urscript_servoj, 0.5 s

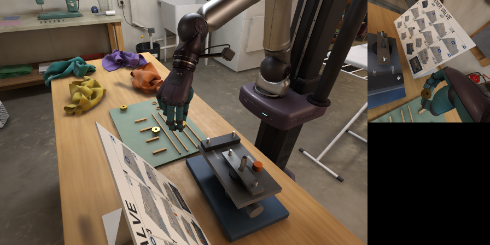R joints -8 20 3 90 26 40 -45, 579 168 144, 0 0 -100, 76 65 0, 21, tips 15 28 124, 24 64 126, 6 64 125, -10 42 56, -22 42 51. Torso joints 544. Base. Camera 793 585 492, -38 -71 -59, -89 46 1
servoj([-0.1438, 0.3464, 0.0508, 1.5644, 0.4500, 0.7035, -0.7833])
rq_move(199)
set_thumb([0.015, 0.028, 0.124])
set_index([0.024, 0.064, 0.126])
set_middle([0.006, 0.064, 0.125])
set_ring([-0.010, 0.042, 0.056])
set_little([-0.022, 0.042, 0.051])
set_torso([0.544])
set_base([0.000, 0.000, 0.0000])

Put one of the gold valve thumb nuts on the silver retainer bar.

servoj([-0.4944, 0.3487, -0.0212, 1.4816, 0.2273, 0.6884, -0.3551])
rq_move(239)
set_thumb([0.016, 0.038, 0.122])
set_index([0.023, 0.059, 0.124])
set_middle([0.006, 0.061, 0.124])
set_ring([-0.010, 0.042, 0.057])
